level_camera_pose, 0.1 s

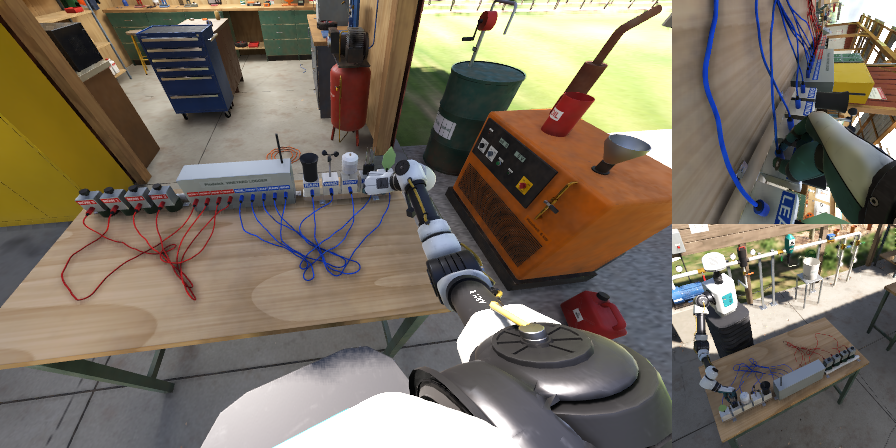R 130 568 669, -8 68 73, -99 0 -11, 4, tips 15 34 125, 15 62 126, 7 45 63, -10 43 56, -22 41 51. Base. Head -22 48. Camera 635, 0 75 66, 100 0 0
R533642417492568573401500489004t500500500i500500500m500500500r500500500l500500500 B500500500 E500500

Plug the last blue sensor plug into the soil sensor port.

R533642417492568573401500489010t500494499i500503499m500498504r500500503l501499503
